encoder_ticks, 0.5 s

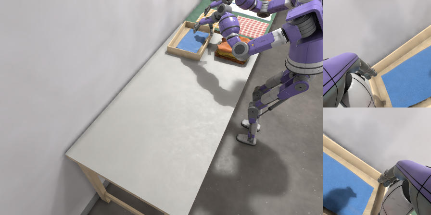R joints 62 24 -30 98 23 -88 30, 591 -154 195, 4 0 -100, 100 2 4, 96, tips 15 -12 123, 21 106 124, 4 106 125, -12 106 122. L joints 68 19 -45 96 20 -90 45, 583 71 193, 4 0 -100, -100 -2 -4, 96, tips 15 11 123, 21 -103 125, 4 -106 126, -12 -105 122. Torso joints 483. Base. Camera 220 1445 1091, 28 -56 -78, -90 -44 0
2751,2324,1705,3158,2312,1050,2386,96,15,-12,123,21,106,124,4,106,125,-12,106,122,2827,2267,1539,3143,2276,1019,2560,96,15,11,123,21,-103,125,4,-106,126,-12,-105,122,483,0,0,2048

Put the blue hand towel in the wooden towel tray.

2742,2369,1746,3300,2343,950,2411,96,15,-13,123,21,105,124,4,106,125,-12,106,121,2833,2320,1566,3289,2317,925,2580,96,15,13,123,21,-106,124,4,-107,126,-12,-106,122,482,0,0,2048
